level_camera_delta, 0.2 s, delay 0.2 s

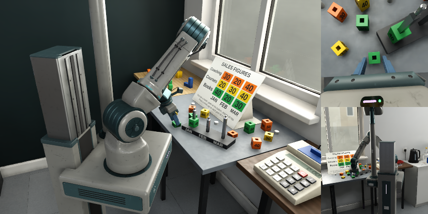R 75 620 1139, 37 91 17, 41 0 -91, 46. Base. Camera 1414, 0 43 90, 100 0 0

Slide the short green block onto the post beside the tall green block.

R507515504500500500500 B500500500
